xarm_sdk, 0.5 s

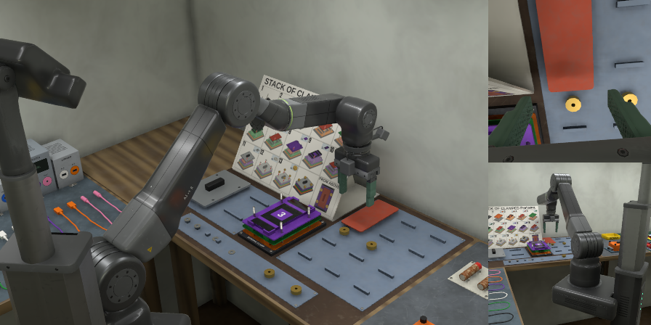R 550 -486 97, 0 0 -100, -66 -75 0, 80. Camera -1004 -496 1038, 87 16 -47, 15 -99 -7
arm.set_servo_cartesian([549.7, -486.3, 97.1, -179.8, 0.0, -41.2])
arm.set_gripper_position(621)

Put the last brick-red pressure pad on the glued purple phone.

arm.set_servo_cartesian([556.6, -496.0, 61.0, -179.9, -0.2, -41.2])
